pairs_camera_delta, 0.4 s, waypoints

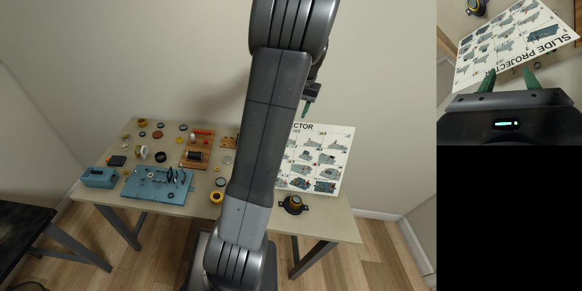R 285 -127 738, 5 66 75, -86 -36 37, 59. Base. Camera 751, 0 -71 -70

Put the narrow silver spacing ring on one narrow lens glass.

position x=-4 y=+0 z=+0 rotation rx=+0.0 ry=+0.1 rz=-0.1 | base forward=+0 left=-19 turn_left=+0.0
